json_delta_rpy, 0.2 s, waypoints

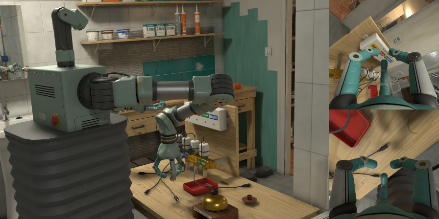R 312 -207 90, 0 0 -100, -100 -1 0, 32, tips 0 -25 132, 20 11 132, -20 12 132. L 568 105 322, 83 -56 0, 0 0 100, 25, tips 0 21 147, 18 -11 146, -18 -10 147. Base. Camera -637 -1254 662, 65 73 -20, 74 -67 -6

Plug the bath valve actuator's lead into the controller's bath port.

{"right": {"position": {"x": -4.5, "y": -14.1, "z": -4.2}, "rotation": {"roll": 0.0, "pitch": 0.1, "yaw": 8.1}, "thumb": {"thumb_x": 0.0, "thumb_y": 0.6, "thumb_z": 0.1}, "index": {"index_x": 1.1, "index_y": 0.8, "index_z": 0.5}, "middle": {"middle_x": -0.6, "middle_y": 0.1, "middle_z": 0.6}}, "left": {"position": {"x": 0.1, "y": 0.3, "z": 0.1}, "thumb": {"thumb_x": 0.0, "thumb_y": -0.2, "thumb_z": 0.0}, "index": {"index_x": -0.8, "index_y": 0.5, "index_z": -0.1}, "middle": {"middle_x": 0.7, "middle_y": 0.5, "middle_z": -0.2}}, "base": {"forward": 0.1, "left": 0.1, "turn_left": 0.0}}
